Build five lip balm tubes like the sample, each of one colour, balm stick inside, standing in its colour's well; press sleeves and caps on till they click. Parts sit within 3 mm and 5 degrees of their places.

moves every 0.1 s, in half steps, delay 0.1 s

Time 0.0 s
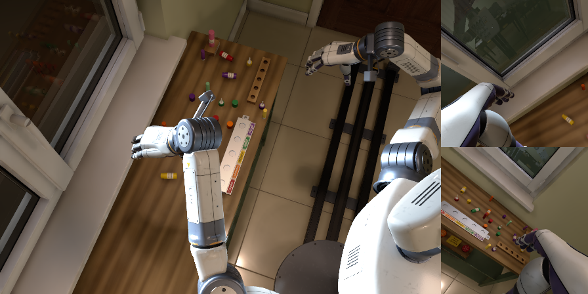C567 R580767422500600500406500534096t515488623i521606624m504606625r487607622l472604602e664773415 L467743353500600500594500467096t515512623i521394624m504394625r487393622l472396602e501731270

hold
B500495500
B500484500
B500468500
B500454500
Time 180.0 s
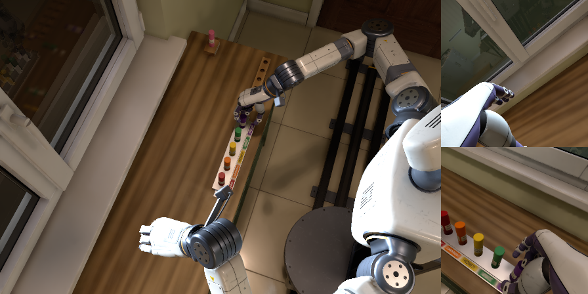C567 R524821414494594466401500517027t515518624i515576625m506543575r490540566l479539560e625779466 L475743300500600500594500467096t515512623i521394624m504394625r487393622l472396602e524743229

hold
R502484498506498499500
R502464498512494500500
R503444496524490501500
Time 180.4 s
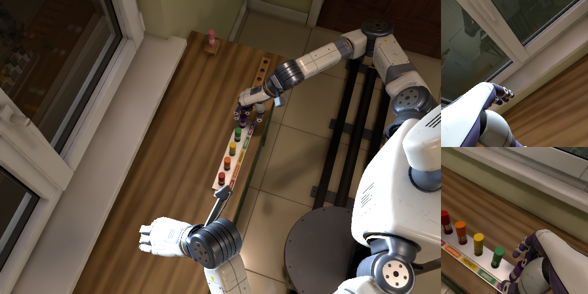C567 R525818414494595469401499516027t515518624i515576625m506543574r490540566l479539560e624778466 L475743300500600500594500467096t515512623i521394624m504394625r487393622l472396602e524743229

R505438493534488500500t500494500i500506500
R509436491542484501500t500486500i500513500
R511436491544484500500
R511438491542484499500t500492500e452474500
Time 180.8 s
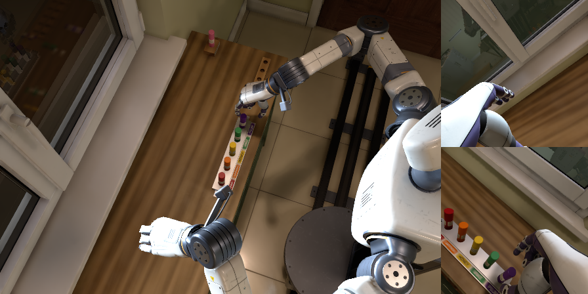C567 R526808414496599490400496507040t515509624i515585626m506543574r490540566l479539560e620776466 L475743300500600500594500467096t515512623i521394624m504394625r487393622l472396602e524743229

R511440491540486499500
R509450493532488500500
R509460495522492499500
R506478497
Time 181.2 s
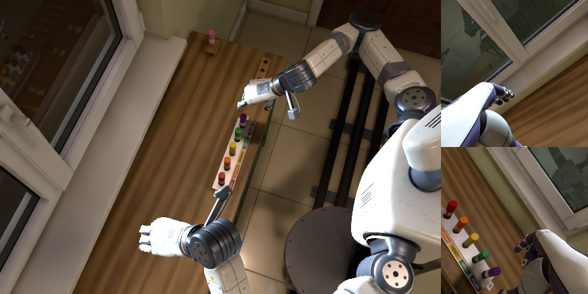C567 R528796413495599515400496497047t515504624i515589625m506543574r490540566l479539560e610771466 L475743300500600500594500467096t515512623i521394624m504394625r487393622l472396602e524743229

R502490500504498499500
R500500500
hold
hold
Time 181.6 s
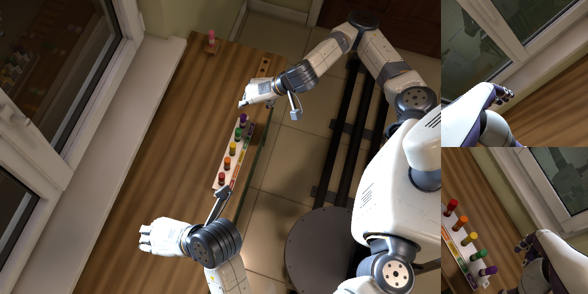C567 R529795413495598517400496496047t515504624i515589625m506543574r490540566l479539560e609770466 L475743300500600500594500467096t515512623i521394624m504394625r487393622l472396602e524743229

hold
hold
hold
hold
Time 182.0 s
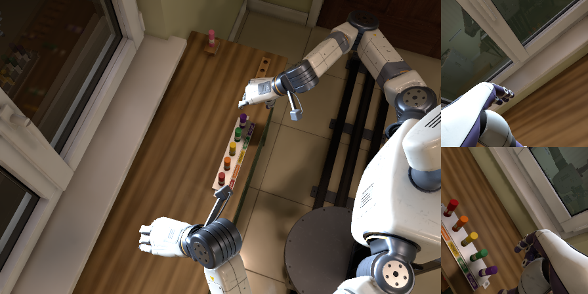C567 R529795413495598517400496496047t515504624i515589625m506543574r490540566l479539560e609770466 L475743300500600500594500467096t515512623i521394624m504394625r487393622l472396602e524743229

hold
